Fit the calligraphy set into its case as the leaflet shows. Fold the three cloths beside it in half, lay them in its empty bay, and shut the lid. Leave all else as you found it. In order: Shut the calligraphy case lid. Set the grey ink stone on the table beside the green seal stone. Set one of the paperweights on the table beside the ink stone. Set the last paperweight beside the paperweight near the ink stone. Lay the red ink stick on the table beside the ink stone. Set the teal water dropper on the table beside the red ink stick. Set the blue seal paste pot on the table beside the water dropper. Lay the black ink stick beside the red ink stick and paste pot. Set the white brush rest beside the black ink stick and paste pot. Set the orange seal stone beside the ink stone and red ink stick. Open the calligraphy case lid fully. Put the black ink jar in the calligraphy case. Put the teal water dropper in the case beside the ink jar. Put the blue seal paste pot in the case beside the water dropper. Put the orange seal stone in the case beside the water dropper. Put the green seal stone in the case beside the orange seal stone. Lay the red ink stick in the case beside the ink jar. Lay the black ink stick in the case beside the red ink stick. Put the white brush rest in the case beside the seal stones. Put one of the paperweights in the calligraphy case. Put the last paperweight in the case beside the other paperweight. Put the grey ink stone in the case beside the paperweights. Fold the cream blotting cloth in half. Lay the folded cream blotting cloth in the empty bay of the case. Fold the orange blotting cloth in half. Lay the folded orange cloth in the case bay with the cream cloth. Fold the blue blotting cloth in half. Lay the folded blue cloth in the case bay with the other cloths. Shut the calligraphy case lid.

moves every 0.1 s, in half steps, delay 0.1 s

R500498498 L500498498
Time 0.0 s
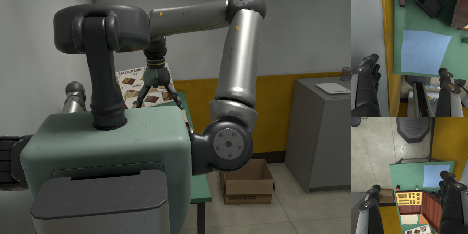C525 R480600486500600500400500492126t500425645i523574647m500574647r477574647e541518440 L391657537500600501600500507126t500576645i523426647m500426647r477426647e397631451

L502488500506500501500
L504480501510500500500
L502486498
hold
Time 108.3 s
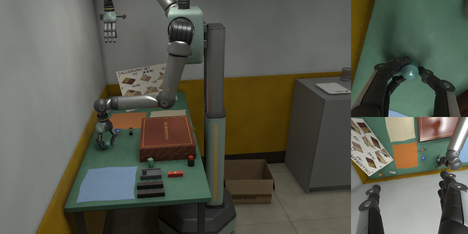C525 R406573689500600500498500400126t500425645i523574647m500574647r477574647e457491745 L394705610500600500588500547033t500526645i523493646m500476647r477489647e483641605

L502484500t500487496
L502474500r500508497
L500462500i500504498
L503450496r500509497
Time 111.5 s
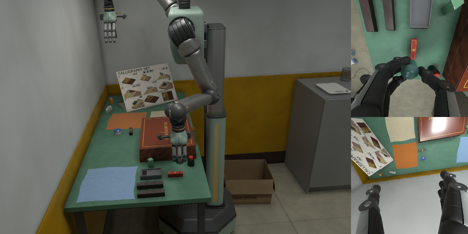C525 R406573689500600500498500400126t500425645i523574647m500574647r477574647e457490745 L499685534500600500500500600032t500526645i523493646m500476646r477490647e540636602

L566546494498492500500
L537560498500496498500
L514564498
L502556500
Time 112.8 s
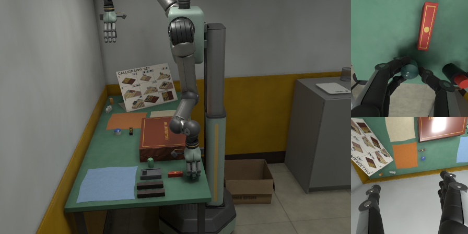C525 R406573689500600500498500400126t500425645i523574647m500574647r477574647e457490745 L511706533500600500494500600032t500526645i523493646m500476646r477490647e514642613

Lt500499500i500501500m500501500r500501500
Lt500501500i500499500m500499500r500499500
Li500499500
Lt500501500i500498500m500499500r500499500
Li500498500m500499500r500499500
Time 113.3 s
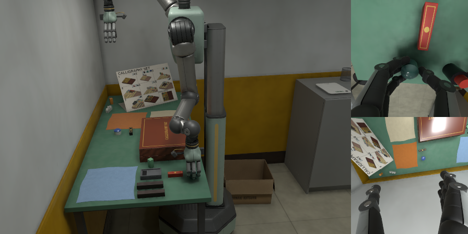C525 R406573689500600500498500400126t500425645i523574647m500574647r477574647e457490745 L511705533500600500494500600036t500528645i523492647m500474647r477488647e514642613

Lt500505500i500494500m500495500r500495500
Lt500508500i500485500m500492500r500489499
Lt500509500i500484499m500491500r500484498
Lt500506500i500480499m500495500r500482499
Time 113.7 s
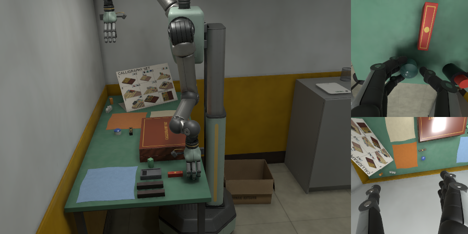C525 R406573689500600500498500400126t500425645i523574647m500574647r477574647e457490745 L511705533500600500494500600047t500533645i523483647m500469647r477481647e514642613

Lt500503500i500487500m500498500r500489500
Lt500500499i500493501m500501500
Lt500498500m500502500
Lm500503500
Lt500497500
hold
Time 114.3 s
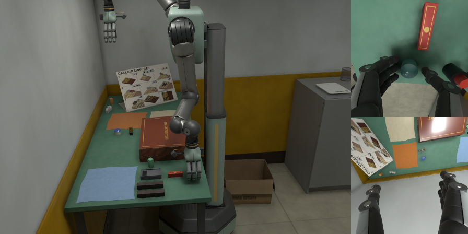C525 R406573689500600500498500400126t500425645i523574647m500574647r477574647e457490745 L511705533500600500494500600049t500534645i523468647m500468647r477468646e514642613

hold
L502486500
L502470500
L502454500
L496446501
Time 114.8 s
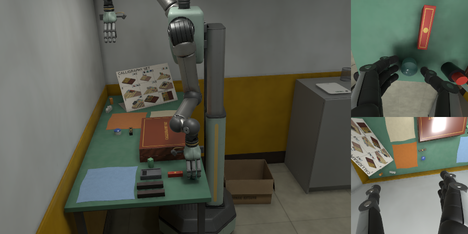C525 R406573689500600500498500400126t500425645i523574647m500574647r477574647e457490745 L511701533500600500494500600048t500534645i523468647m500468647r477468646e524641612

L477442504500504502500
L460446508500506502500
L468466507
L489490502502502500500
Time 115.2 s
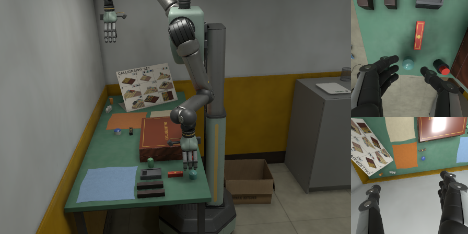C525 R406573689500600500498500400126t500425645i523574647m500574647r477574647e457490745 L506690533500600499497501600048t500534645i523468647m500468647r477468646e536638609

hold
hold
L460492508500506502500t500502501i500498500m500498500r500498501
L417482513500514502500t500505501i500495500m500495500r500495501
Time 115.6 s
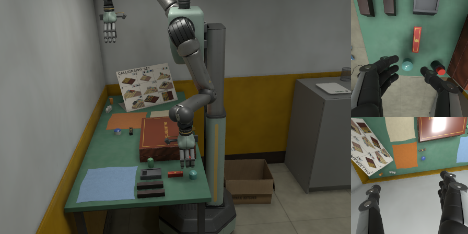C525 R406573689500600500498500400126t500425645i523574647m500574647r477574647e457491745 L503689534500600500498500600048t500534645i523468647m500468647r477468646e537637607

L400478514500516500500t500506500i500494500m500494500r500494500
L400480514500516500500
L400480516500516502500
L402478517500516502500
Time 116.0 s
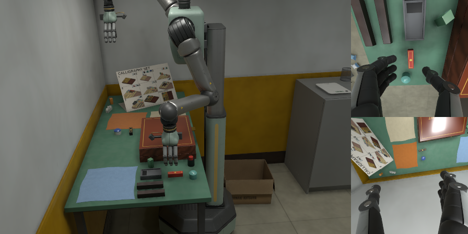C525 R406573689500600500498500400126t500425645i523574647m500574647r477574647e457491745 L484685536501600500509500600058t500538645i523463647m500463647r477463647e538637598

L407480523500516502500
L413484535500518502500
L426490557502522502500
L439494577502526502500e489500480
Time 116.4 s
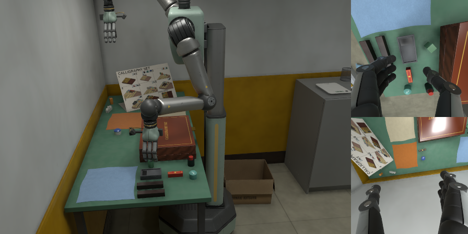C525 R406573689500600500498500400126t500425645i523574647m500574647r477574647e457490745 L463681541500600499521501598060t500540645i523462647m500462647r477462647e533638587

L449496587500528502500e495500483
L451498591500528500500
L450498593502528500500
L449498589502528502500
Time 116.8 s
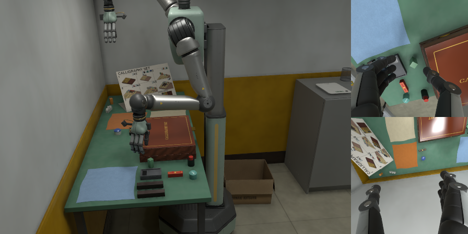C525 R406573689500600500498500400126t500425645i523574647m500574647r477574647e457491745 L450681560501600499541501591060t500540645i523462647m500462647r477462647e531638583

L447498591502528502500
L449498591502528500500
L451498591502528500500
L448498593502528502500
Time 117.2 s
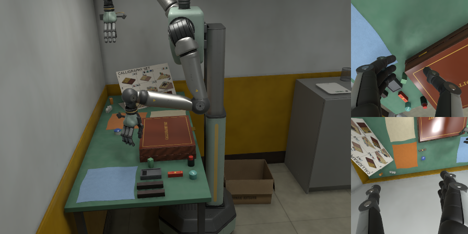C525 R406573689500600500498500400126t500425645i523574647m500574647r477574647e457491745 L438681579500600499559500581060t500540645i523462647m500462647r477462647e524639580

L449498589502528502500
L451498589502528500500
L451498591502528500500
L449498591502528502500
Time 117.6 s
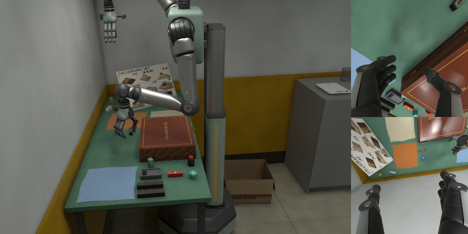C525 R406573689500600500498500400126t500425645i523574647m500574647r477574647e457491745 L427681599500600500575500566060t500540645i523462647m500462647r477462647e511641582

L449498589500528502500
L451500591500528500500
L457508590502526500500
L461516589502524500500
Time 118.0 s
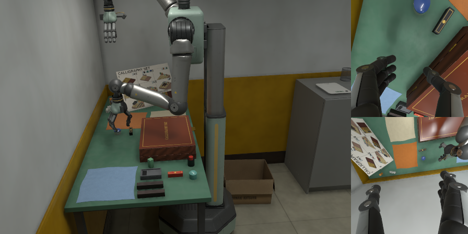C525 R406573689500600500498500400126t500425645i523574647m500574647r477574647e457491745 L414681621500600499589500546060t500540645i523462647m500462647r477462647e493642592

L465524592502522500500
L469528592502520502500
L475528579502518502500
L480524562502514502500
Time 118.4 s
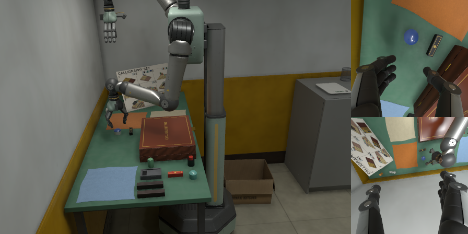C525 R406573689500600500498500400126t500425645i523574647m500574647r477574647e457491745 L406687641500600499595500531060t500540645i523462647m500462647r477462647e485641604

L486516546500510500500
L493508529500506500500
L495504515502504502500
L498504510
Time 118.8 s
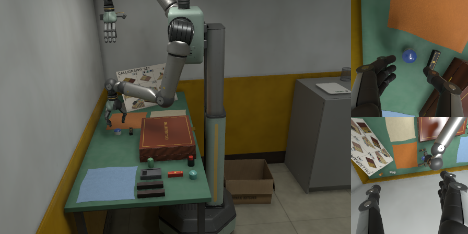C525 R406573689500600500498500400126t500425645i523574647m500574647r477574647e457491745 L402691650500600499597500524060t500540645i523462647m500462647r477462647e482640609

hold
L502498500500500500500
hold
hold
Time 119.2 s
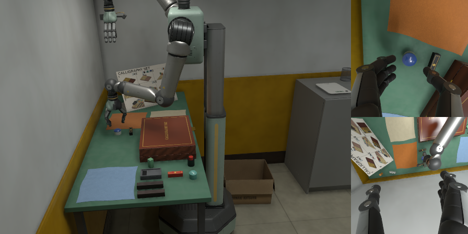C525 R406573689500600500498500400126t500425645i523574647m500574647r477574647e457491745 L402691651500600500597500523060t500540645i523462647m500462647r477462647e481640610

hold
hold
L503498496
hold
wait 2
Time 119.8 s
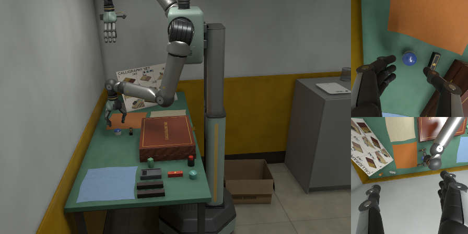C525 R406573689500600500498500400126t500425645i523574647m500574647r477574647e457491745 L402691651500600500597500523060t500540645i523462647m500462647r477462647e482640610

L502508498
L502520498
L502532500
L500540500
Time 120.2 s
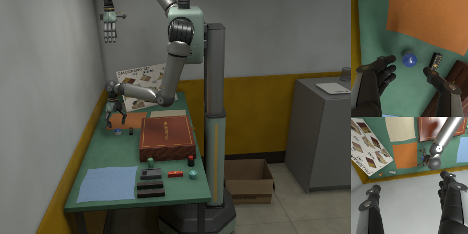C525 R406573689500600500498500400126t500425645i523574647m500574647r477574647e457491745 L402694651500600500597500523060t500540645i523462647m500462647r477462647e482640610

L502542500
L502538500
L502528498
L502518498
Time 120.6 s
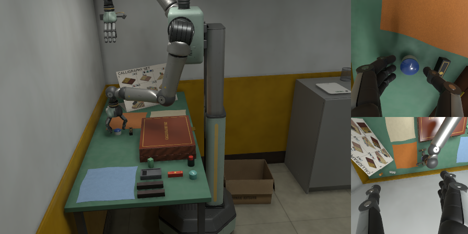C525 R406573689500600500498500400126t500425645i523574647m500574647r477574647e457491745 L402703651500600500597500523060t500540645i523462647m500462647r477462647e483640613

L500512500
L500508500
hold
hold
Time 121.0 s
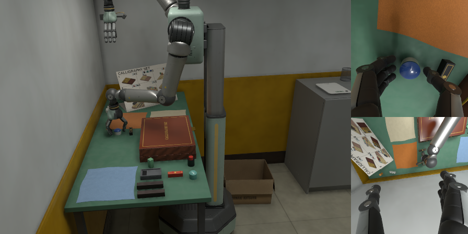C525 R406573689500600500498500400126t500425645i523574647m500574647r477574647e457491745 L402706651500600500597500523060t500540645i523462647m500462647r477462647e483640614

hold
L502498498t500496500i500504500m500504500r500503500
Lt500495500i500505500m500505500r500505500
Lt500495500i500505500m500505500r500505500
Lt500495500i500505500m500505500r500505500
Lt500495500i500505500m500505500r500505500
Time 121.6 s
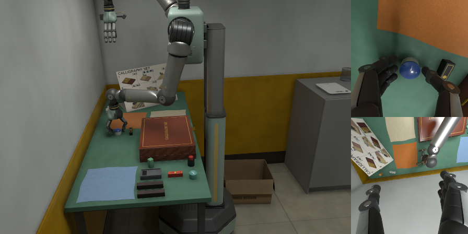C525 R406573689500600500498500400126t500425645i523574647m500574647r477574647e457491745 L402706651500600500597500523050t500535645i523467647m500467647r477467647e483640614

Lt500495500i500505500m500506500r500505500
Lt500495500i500506500m500506500r500505500
Lt500495500i500506500m500506500r500505500
Lt500499500i500506500m500501500r500505500
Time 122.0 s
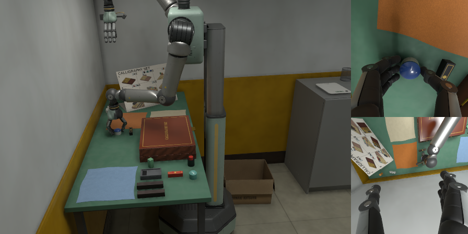C525 R406573689500600500498500400126t500425645i523574647m500574647r477574647e457491745 L402706651500600500597500523041t500531645i523474647m500472647r477473647e483640614

Li500506500r500505500
Li500506500r500505500
Li500506500m500501499r500505500
Li500506500r500505500
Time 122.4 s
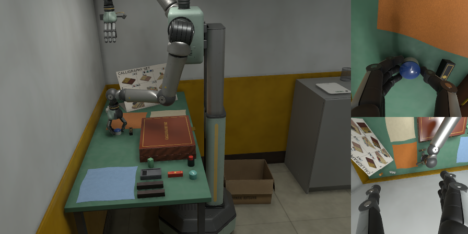C525 R406573689500600500498500400126t500425645i523574647m500574647r477574647e457491745 L402706651500600500597500523042t500531645i523481647m500472647r477478647e483640614

Li500506500r500505500
Li500501500r500505500
Li500500499r500505500
Lt500499500r500505500
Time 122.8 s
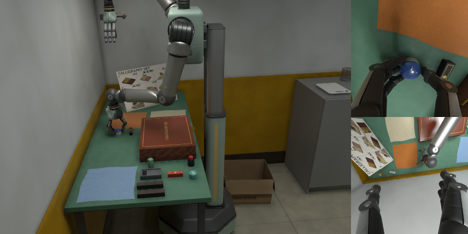C525 R406573689500600500498500400126t500425645i523574647m500574647r477574647e457491745 L402706651500600500597500523042t500532645i523482647m500472647r477484647e483640614

Lr500505500
Lr500505500
Lt500495499i500503499m500502500r500501499
Lt500489497i500506498m500505499r500503498
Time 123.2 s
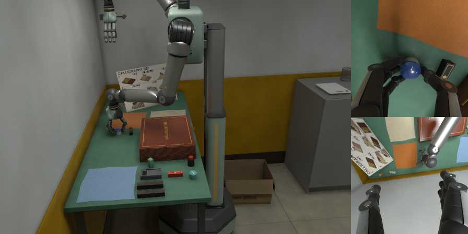C525 R406573689500600500498500400126t500425645i523574647m500574647r477574647e457491745 L402706651500600500597500523042t500532645i523482647m500472647r477487647e483640614

Lt500487497m500506499r500504498
Lt500489497
Li500507498r500505498
hold
Lm500507498
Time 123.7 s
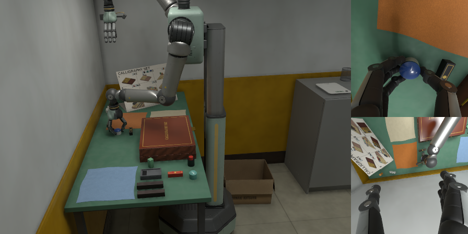C525 R406573689500600500498500400126t500425645i523574647m500574647r477574647e457491745 L402706651500600500597500523039t500530645i523483646m500473647r477487646e483640614

hold
L502492498
L502484498
L502474500
L502462500
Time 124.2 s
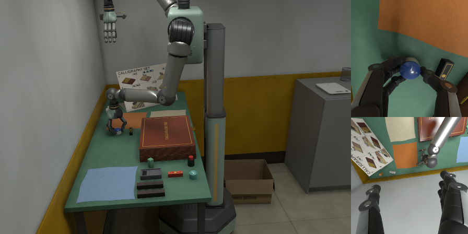C525 R406573689500600500498500400126t500425645i523574647m500574647r477574647e457491745 L402705651500600500597500523039t500530645i523483646m500473646r477488646e483640613

L501448496
L501434494t500488497r500504499
L506432479500496498500t500487497i500507498
L514444452500490498500t500485496i500508497m500508498r500505498
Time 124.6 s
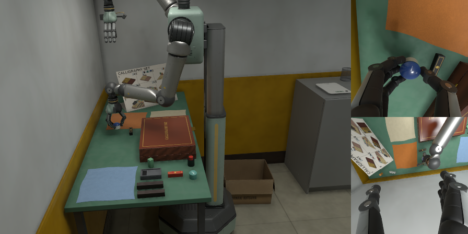C525 R406573689500600500498500400126t500425645i523574647m500574647r477574647e457491745 L402694651499600500597501523039t500530645i523483646m500473646r477488646e482640610

L520460426500484500500i500509497r500506498
L523470408500478500500m500509498
L524478401500476498500
L526482401500476498500e528502450
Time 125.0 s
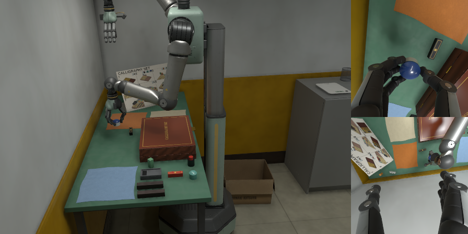C525 R406573689500600500498500400126t500425645i523574647m500574647r477574647e457491745 L405684636500600500594500534039t500529645i523483646m500473646r477488646e486642600

L532486402500476500500
L540490405498476500500
L547494410498476500500
L551496411500476500500
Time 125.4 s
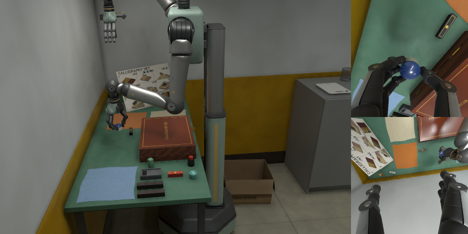C525 R406573689500600500498500400126t500425645i523574647m500574647r477574647e457490745 L412681614500600501586500551039t500529645i523483646m500473646r477488646e496642590

L553498409500474500500
L553500411498474498500
L555500410498474498500
L555500410498474500500
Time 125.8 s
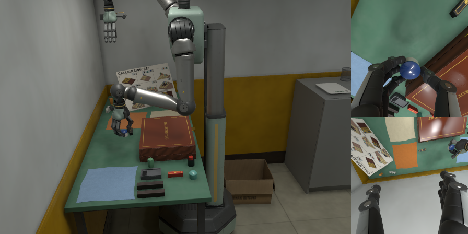C525 R406573689500600500498500400126t500425645i523574647m500574647r477574647e457490745 L424681595500600501574499567039t500529645i523483646m500473646r477488646e509642583

L555498412498474500500
L553498413498474500500
L555498412498474500500
L555498410498474500500
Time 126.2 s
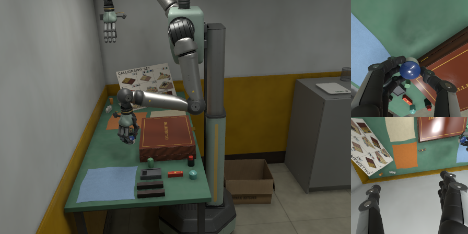C525 R406573689500600500498500400126t500425645i523574647m500574647r477574647e457491745 L435681575500600501560499580039t500529645i523483646m500473646r477488646e521640583

L555498410500474500500e524496502
L553500411500474500500
L553500409498474498500
L555498412498474498500
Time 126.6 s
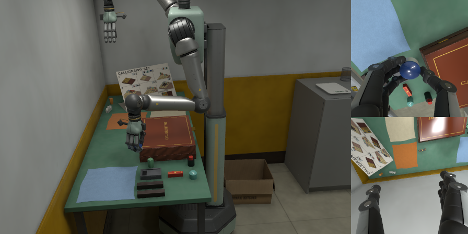C525 R406573689500600500498500400126t500425645i523574647m500574647r477574647e457491745 L447681555499600501543499590039t500529645i523483646m500473646r477488646e526639585

L557498412498474500500
L555498412498476500500
L560500419498476498500
L568502432498478498500
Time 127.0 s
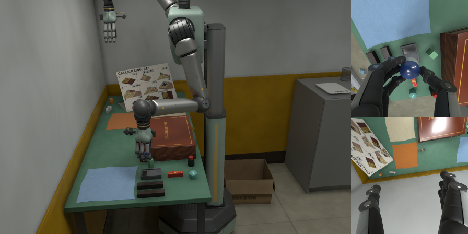C525 R406573689500600500498500400126t500425645i523574647m500574647r477574647e457491745 L461681533500600501522499598039t500529645i523483646m500473646r477488646e526640585

L579506448498482500500
L593508462498486500500
L602510470498486500500e520498526
L601510474498486500500e517498523
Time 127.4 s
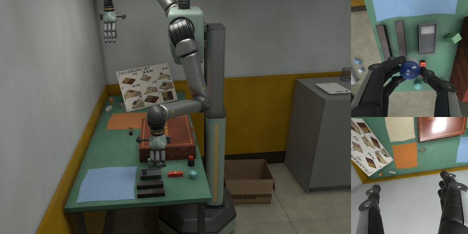C525 R406573688500600500498500400126t500425645i523574647m500574647r477574647e457491745 L476683523500600501510499599039t500529645i523483646m500473646r477488646e528640588

L600512474500488498500
L598512473500488498500
L591518474498488500500
L577530478498490500500
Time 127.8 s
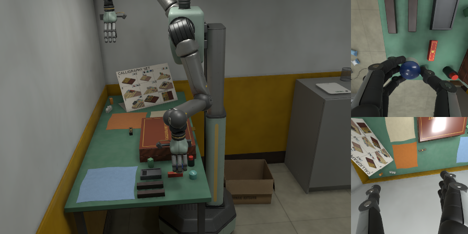C525 R406573689500600500498500400126t500425645i523574647m500574647r477574647e457491745 L499686517500600501500499600039t500529645i523483646m500473646r477488646e529640593

L553548486500494498500
L527566494
L508566499
L502552502
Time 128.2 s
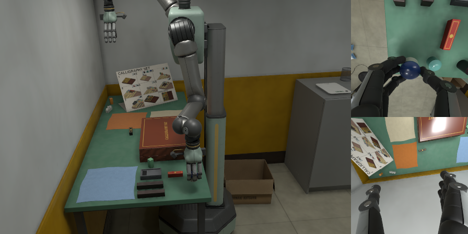C525 R406573689500600500498500400126t500425645i523574647m500574647r477574647e457491745 L511698514500600501495499600039t500529645i523483646m500473646r477488646e516643596

L500534502
L502522502
L502512502
hold
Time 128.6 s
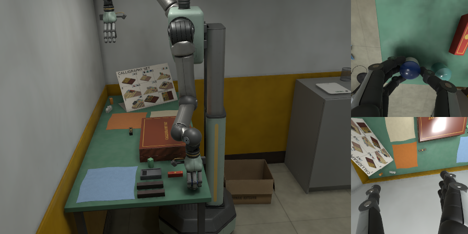C525 R406573689500600500498500400126t500425645i523574647m500574647r477574647e457491745 L511706514500600501495499600039t500529645i523483646m500473646r477488646e510643597

hold
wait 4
L502498502r500504499
hold
hold
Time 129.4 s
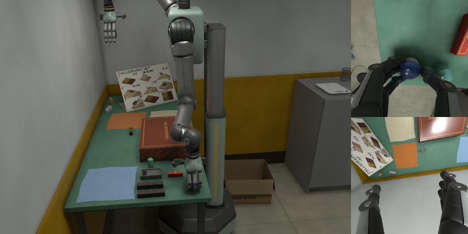C525 R406573689500600500498500400126t500425645i523574647m500574647r477574647e457491745 L510706514500600501495499600039t500529645i523483646m500473646r477488646e510643597

hold
Lt500492498i500504499m500505499r500502499
Lt500499500i500501500m500501500r500500499
Lt500501500i500499500m500499500r500499500
Lr500499500
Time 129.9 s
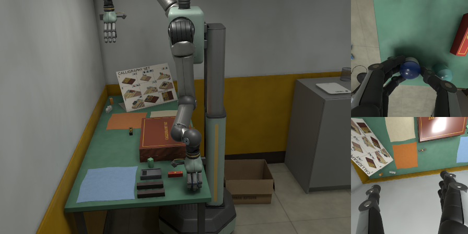C525 R406573689500600500498500400126t500425645i523574647m500574647r477574647e457491745 L510706514500600501495499600040t500531645i523482647m500472647r477487646e510643597

Lt500501500i500499500m500499500
Li500499500m500499500r500498500
Lt500505500i500495500m500495500r500494500
Lt500509500i500487499m500492500r500487500
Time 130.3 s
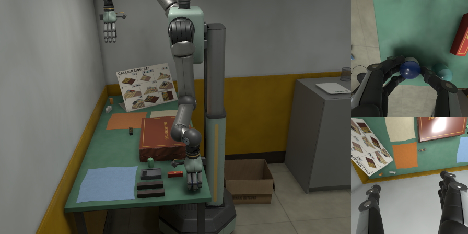C525 R406573689500600500498500400126t500425645i523574647m500574647r477574647e457491745 L510706514500600501495499600043t500532645i523481647m500471647r477486646e510643597

Li500485500r500483500
Lt500504500i500489500m500496500r500484500
Lt500501500i500495500m500499500r500490500
Lt500498500m500501500
